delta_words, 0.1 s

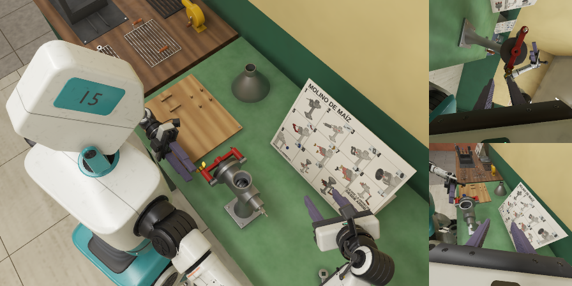R 184 940 343, -16 64 75, 98 0 21, 60. L -174 1109 501, 61 1 -80, 39 -88 29, 36. Base. Camera 2096, -8 88 48, 100 9 0

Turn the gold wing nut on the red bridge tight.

R right 0 L down 15 tipnear 4 tipleft 5 close 1 B500500500
